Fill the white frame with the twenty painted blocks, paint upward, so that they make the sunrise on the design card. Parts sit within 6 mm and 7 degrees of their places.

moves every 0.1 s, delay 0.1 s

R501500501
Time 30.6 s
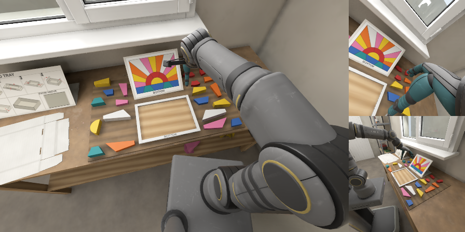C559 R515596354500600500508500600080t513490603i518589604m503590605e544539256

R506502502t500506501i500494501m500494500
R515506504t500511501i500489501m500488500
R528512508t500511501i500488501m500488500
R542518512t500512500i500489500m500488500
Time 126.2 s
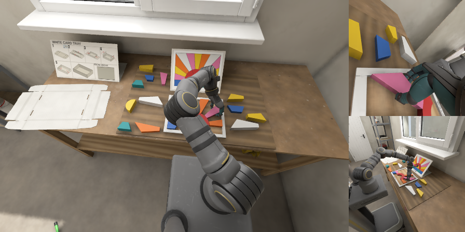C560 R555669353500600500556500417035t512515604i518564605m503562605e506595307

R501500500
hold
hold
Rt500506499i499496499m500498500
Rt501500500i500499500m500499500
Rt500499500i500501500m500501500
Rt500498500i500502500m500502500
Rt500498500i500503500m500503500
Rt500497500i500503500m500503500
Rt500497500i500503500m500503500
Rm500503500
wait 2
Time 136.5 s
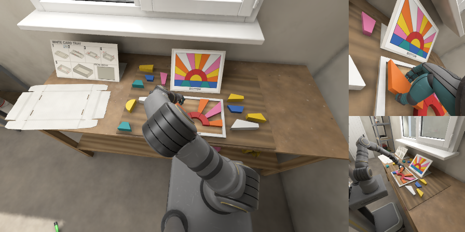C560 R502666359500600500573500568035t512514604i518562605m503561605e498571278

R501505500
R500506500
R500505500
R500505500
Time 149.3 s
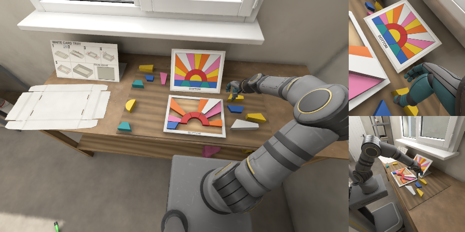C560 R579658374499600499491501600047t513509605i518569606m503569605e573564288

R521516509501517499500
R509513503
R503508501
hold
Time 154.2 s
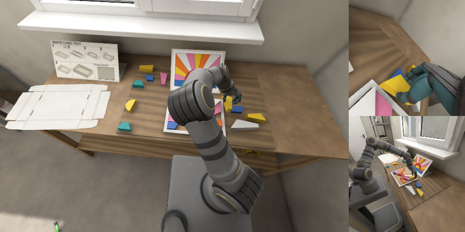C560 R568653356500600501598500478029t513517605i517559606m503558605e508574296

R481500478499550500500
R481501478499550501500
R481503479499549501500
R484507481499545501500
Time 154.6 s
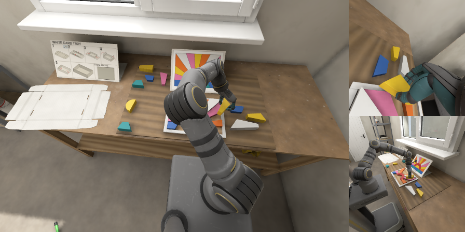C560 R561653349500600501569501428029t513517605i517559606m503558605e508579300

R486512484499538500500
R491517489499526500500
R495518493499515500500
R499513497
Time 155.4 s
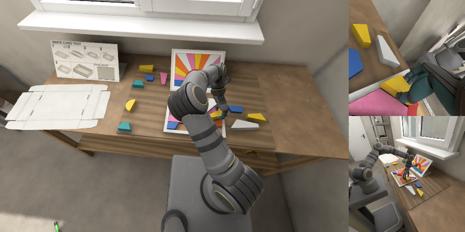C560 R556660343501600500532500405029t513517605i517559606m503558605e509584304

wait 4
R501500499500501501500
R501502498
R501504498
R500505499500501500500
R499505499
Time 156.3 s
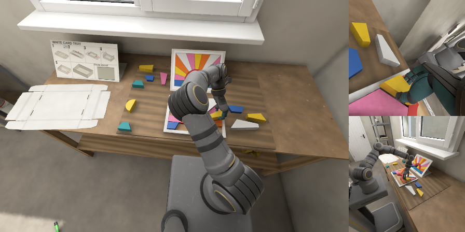C560 R556661343500600500531500405029t513517605i517559606m503558605e510584304

R497504499
R496504499
R496504499
R498505499
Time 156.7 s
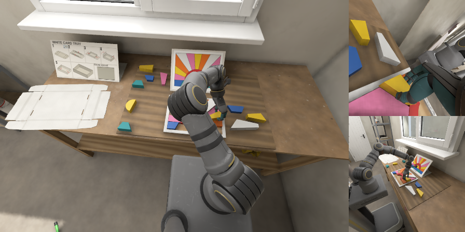C560 R555662342500600500530500405029t513517605i517559606m503558605e509584304

R500506499
R501507499
R501506499
R501505500
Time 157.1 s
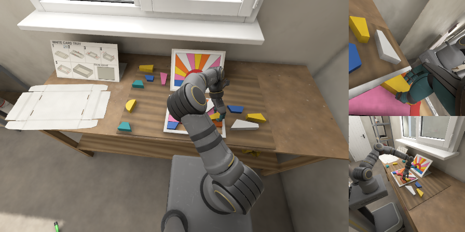C560 R555665342500600500530500405029t513517605i517559606m503558605e509585305

hold
hold
hold
Rt500509498i500493498m500498499
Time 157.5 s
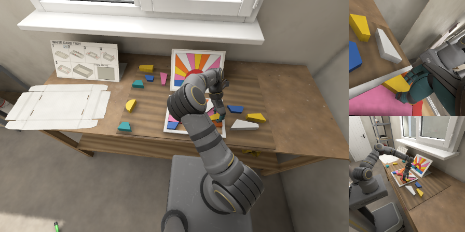C560 R555666342500600500530500405029t513517605i517559606m503558605e509586305

Rt500503500i500497500m500499500
Rt500499500i500501500m500501500
Rt500499500i500502500m500502500
Rt500498500i500502500m500502500
Rt500498500i500503500m500503500
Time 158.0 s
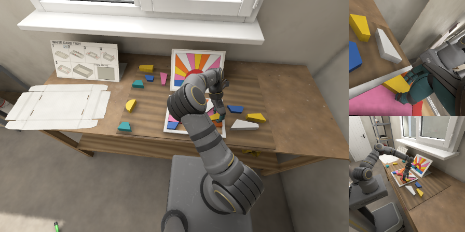C560 R555666342500600500530500405034t512514605i518561606m503560605e509586305

Rt500495500i500506500m500506500
Rt500498500i500505500
hold
Rt501501500i500500499
R501498500
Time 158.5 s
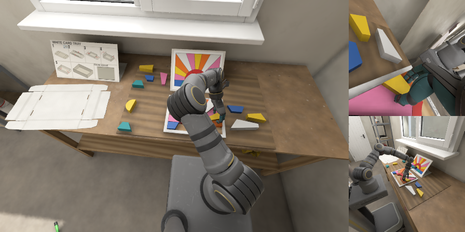C560 R555666342500600500530500405041t512512605i518566605m503566605e509586305

R501491500
R504483500500501500500t500501500
R517478500500503500500
R533478501500507500500
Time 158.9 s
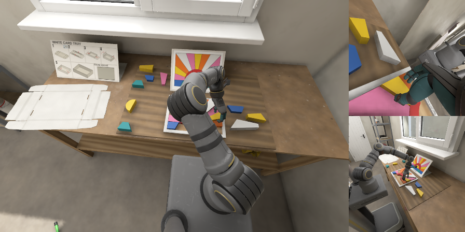C560 R556661342500600500529500404040t513513605i518565605m503566605e510584304

R552484502500511500500
R566491503500513500500
R574497502500514500500
R576499502500515500500
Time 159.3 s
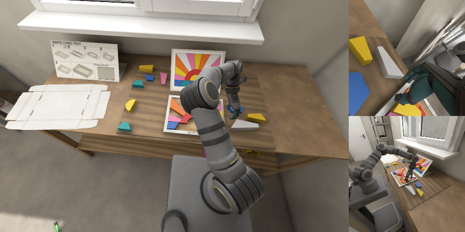C560 R576657343500600500515500401040t513513605i518565605m503566605e522585312

R575501502500515500500
R572502502500514500500
R562507502501512500500
R550512501501510499500
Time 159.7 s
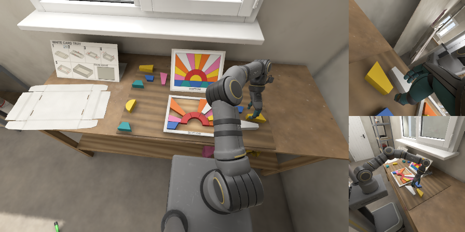C560 R600658344499600499499499400040t513513605i518565605m503566605e543593318

R532515501
R516515501501503500500
R506510501
hold
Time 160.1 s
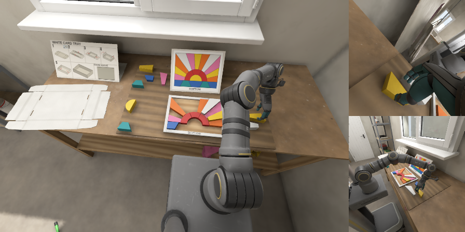C560 R608663345500600500493500400040t513513605i518565605m503566605e551598319

hold
hold
R499500500
hold
hold
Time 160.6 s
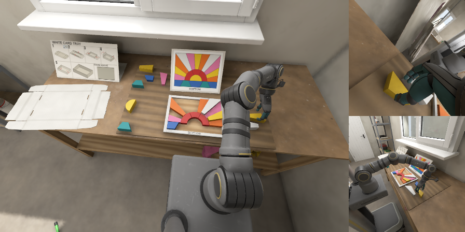C560 R608663345500600500493500400040t513513605i518565605m503566605e551598319

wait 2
R500505500t500497500i500503501m500503500e499507502
R500511500
R500514501
R500512501i500501500
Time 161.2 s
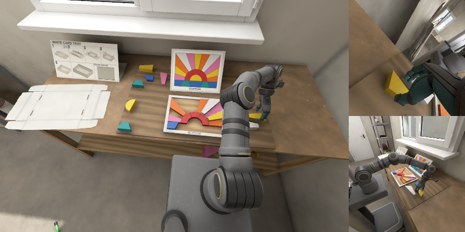C560 R608665345500600500493500400044t513511605i518568606m503568605e551600320

R500508500
R500504500
hold
hold
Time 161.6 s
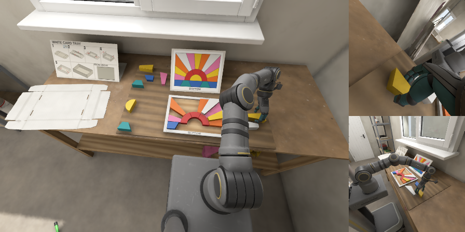C560 R608668345500600500493500400046t513510605i518569606m503569605e551601320

hold
Rt500505500i500495500m500495500
hold
Rm500495500
Rt500505500i500494500m500495500
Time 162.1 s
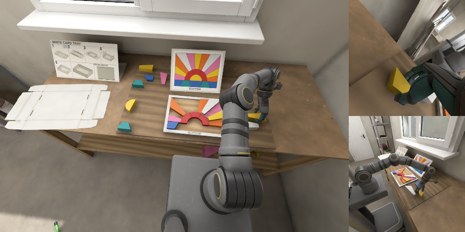C560 R608668345500600500493500400037t513514605i518564606m503564605e551601320

Rt500505500i500493500m500495500
Rm500495500
Rt500500499i500498500m500495500
Ri500499499m500495500
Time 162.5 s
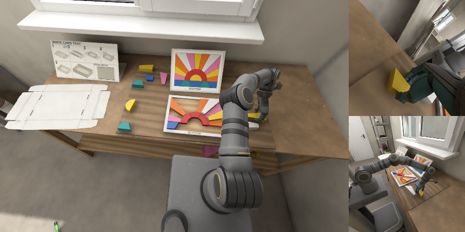C560 R608668345500600500493500400031t513516605i518560606m503559606e551601320

Rt500505499i500495499m500499500
Rt501511498i500493498m500500499
Rt501515497i500491498m500499498
Rm500497498
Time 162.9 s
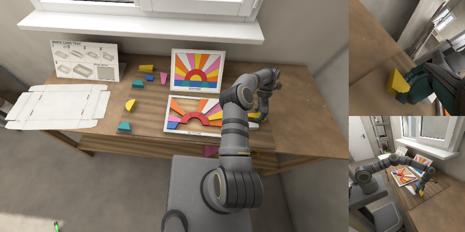C560 R608668345500600500493500400029t513517604i518559605m503559605e551601320

R501494500t501513498i499491498
R500484500
R495471500500496500500
R485460500500490500500
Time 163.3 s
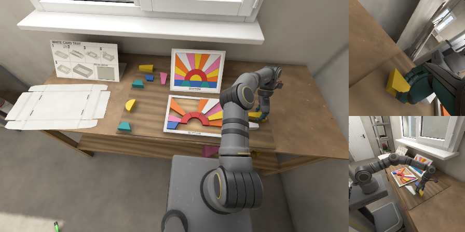C560 R608663345500600501494501400029t513517604i517559605m503558605e551599320

R469461501500478500500
R451472502500466500500
R438486503499456500500
R431495503499451500500
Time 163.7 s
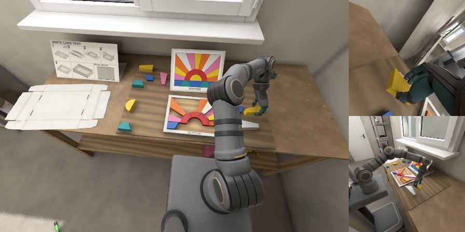C560 R594653346500600501527501404029t513517605i517559605m503558605e531587315

R429499502499450500500
R429500502499450500500
R430500502499450500500e447476447
R430500503499450500500
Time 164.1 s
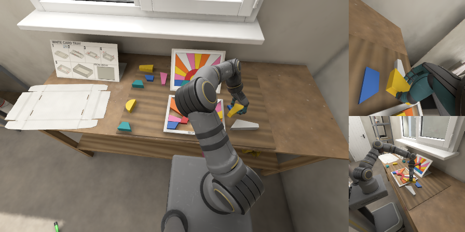C560 R570653346500600500577500436029t513517605i517559605m503558605e510577299

R430500503499450500500
R430500503500451500500
R430500503500451500500
R430500503500450500500
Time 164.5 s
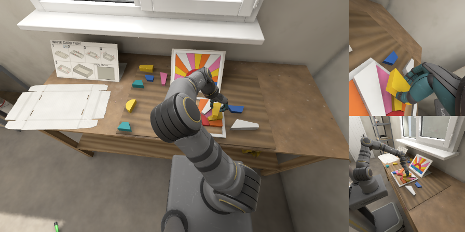C560 R546653347500600500599500489029t513517605i517559605m503558605e500570280

R430500503500450500500
R431500503500450501500
R431500503499451501500
R431500503499451501500
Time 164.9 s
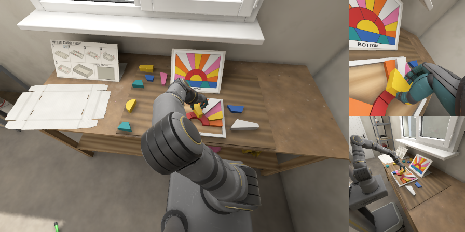C560 R522653348500600500588500547029t513517605i517559605m503558605e501565267

R435504503500454500500
R442509502500459501500
R457515502500468501500
R474517502500481501500
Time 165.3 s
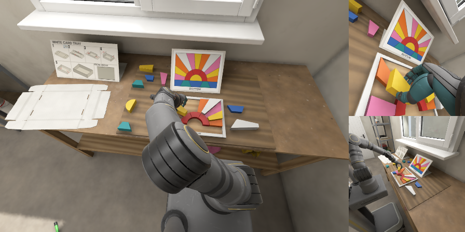C560 R502656348501600499555500584029t513517605i517559605m503558605e502563263

R489516501500491501500
hold
hold
hold
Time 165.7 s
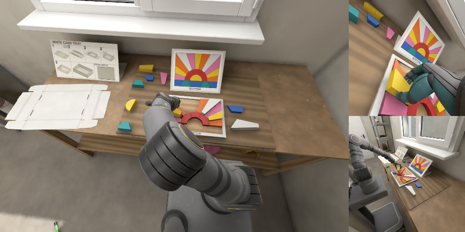C560 R499660348500600499548501588029t513517605i517559605m503558605e500564264

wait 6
R502500501
R502501502501501501500
R502502502501502501500
R502504502500503501500
R502504501
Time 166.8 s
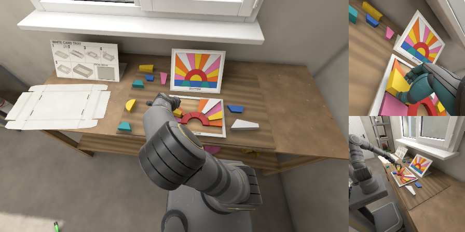C560 R499660349499600500549500587029t513517605i517559605m503558605e500565264

R503504500
R504504498
R505504497
R505504498
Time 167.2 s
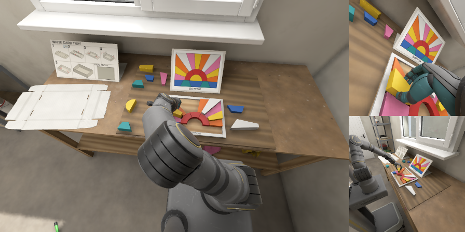C560 R500662349499600499551501586029t513517605i517559605m503558605e499565265

R505504498
R503505499
R502505500
R500506501
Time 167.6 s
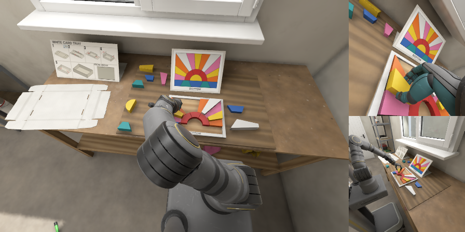C560 R501664348499600499551501586029t513517605i517559605m503558605e499566265

R500505501
R501504501
R501502500
hold
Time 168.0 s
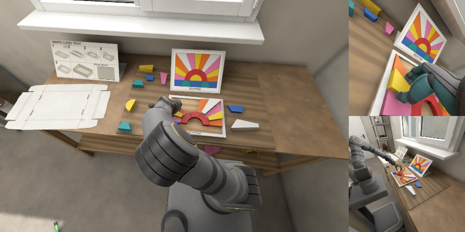C560 R501665348499600500551501586029t513517605i517559605m503558605e498567265

R501500500
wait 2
Rt500506499i500495499m500499500
Rt501500500i500499500m500499500
Rt500499500i500501500m500501500
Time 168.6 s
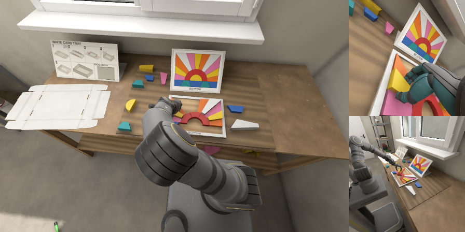C560 R501665348499600500551501586030t512516605i517560605m503559605e498567265

Rt500499500i500502500m500502500
Rt500498500i500503500m500503500
Rt500498500i500503500m500503500
Rt500496500i500504500m500504500
Rt500498500m500504500
hold
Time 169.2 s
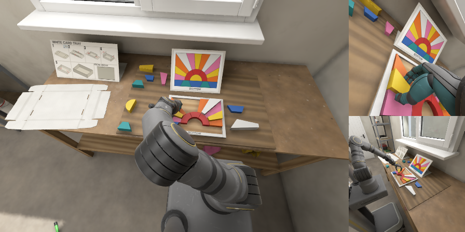C560 R501665348499600500551501586038t512513605i517564606m503563605e498567265

hold
R501495500t500501500
R502486500
R509478504
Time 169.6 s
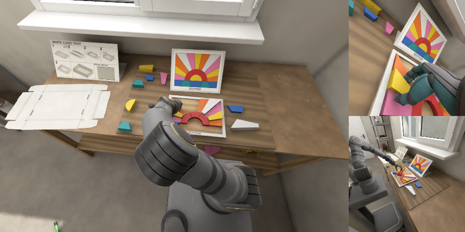C560 R501665348499600500551501586040t512513605i517565606m503565605e498566265

R523473511500499500500
R540476519500498500500
R556482526500497500500
R565487531500497500500
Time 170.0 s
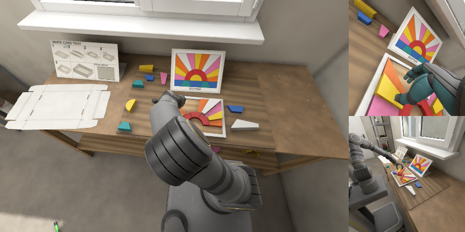C560 R509657352499600499549501587039t513513605i517565606m503565605e506560268

R570490533500497500500
R571491533500497500500
R572492533501496500500
R571492533501496499500
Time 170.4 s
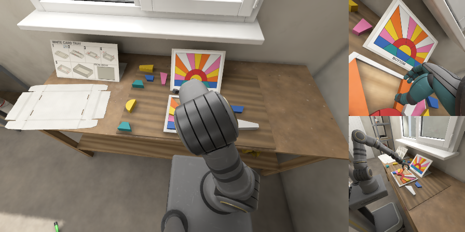C560 R535653365499600499545501589039t513513605i517565606m503565605e519557280

R571492533501497499500
R566493531501497500500
R558496526
R545500519501498500500
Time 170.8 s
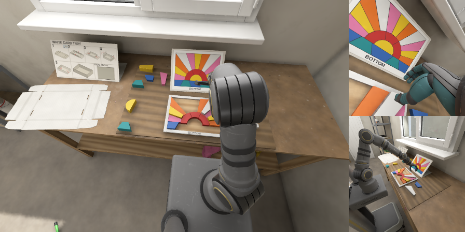C560 R554651375500600499542501591039t513513605i517565606m503565605e534557289

R528506512
R515508506
R506506502500500500500
hold
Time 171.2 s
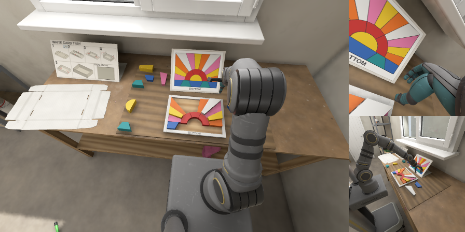C560 R563653379500600500541500591039t513513605i517565606m503565605e539559293

hold
hold
B500502500
B500508500
B500517500
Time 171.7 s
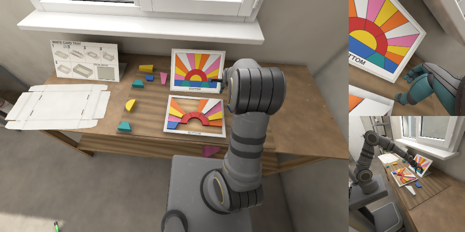C560 R563653379500600500541500591039t513513605i517565606m503565605e538559293

B500527500
B501537500
B501545501
B500552501
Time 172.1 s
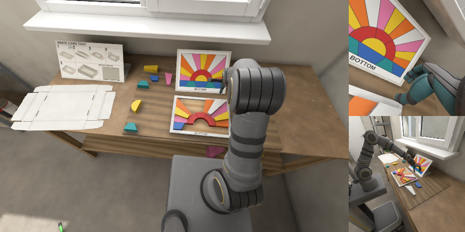C559 R564647382499600500542500591039t513513605i517565606m503565605e536553297

B500558500
B501563500
B501567500
B501570500
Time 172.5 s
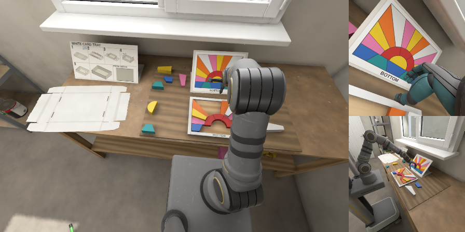C560 R557647381500600500542500591039t513513605i517565606m503565605e527553297

B500572501
B500573501
B501571500
B501569500
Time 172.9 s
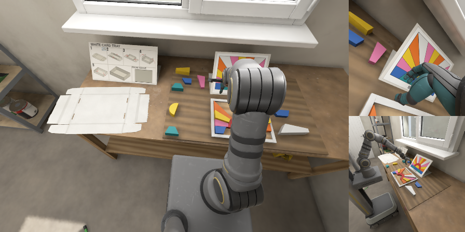C559 R556653381500600500542500591039t513513605i517565606m503565605e526559296

B501565501
B500560501
B500554500
B501548500
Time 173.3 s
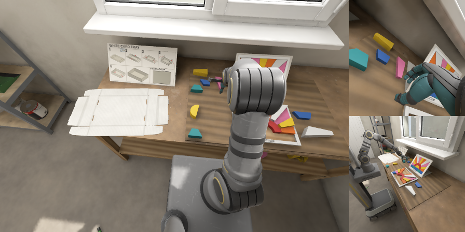C560 R557648381500600500543500590039t513513605i517565606m503565605e529554296

B501540500
B500531500
B500522500
B500512500
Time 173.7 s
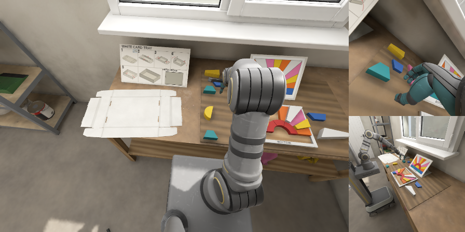C559 R565648381500600500542500591039t513513605i517565606m503565605e539554296

hold
hold
hold
hold
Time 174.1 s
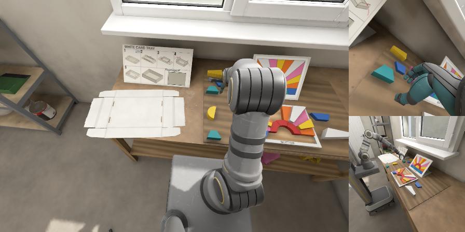C559 R563646384500600500541500591039t513513605i517565606m503565605e537553299

hold
hold
R508501507t500495500i500505500m501505500
R517502515t500490500i500510500m501511500
R531504527500499500500t500485500i500515500m500516500
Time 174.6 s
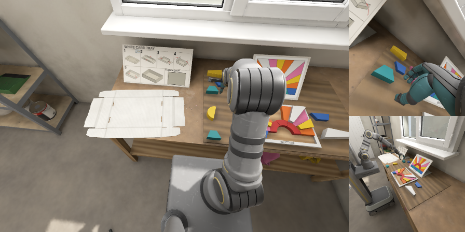C559 R563647385500600500541500591043t512511605i517568606m503567605e538554300

R541505537500498500500t500482499i500517499m500518500
R551506546t500484498m500515500
R556508550501498500500i500509499
R554512547501498500500
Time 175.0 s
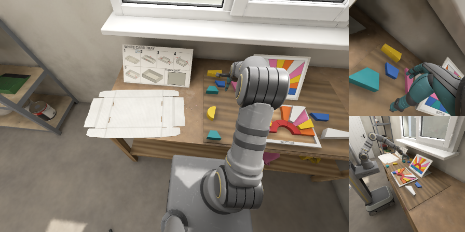C559 R577648398500600499540501592080t512492604i518586605m503587605e550564310

R546516539
R530518526
R516518514
R506513505
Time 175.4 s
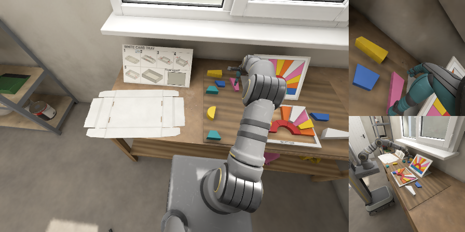C559 R591654410500600499538501592080t512489603i518589604m504589605e559578317

hold
hold
hold
hold
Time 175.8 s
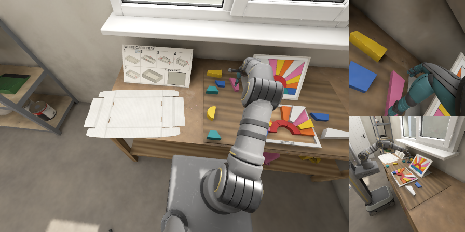C559 R592656411500600500538500592080t512489603i518589604m504589605e560579318

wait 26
R500505501500499500500
R500511501
R500518501
R501521500
